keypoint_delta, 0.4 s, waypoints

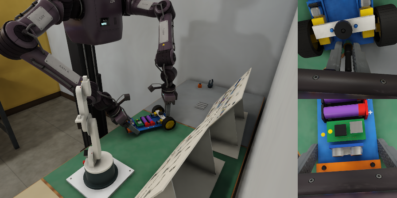R -78 524 742, 58 78 24, 38 0 -93, 99. L 95 490 811, 0 100 0, -12 0 99, 17. Base. Camera 546, 0 45 89, 100 0 0

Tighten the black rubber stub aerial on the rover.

R500499502506502484493501509 L501500501471501480528500518 B500500500
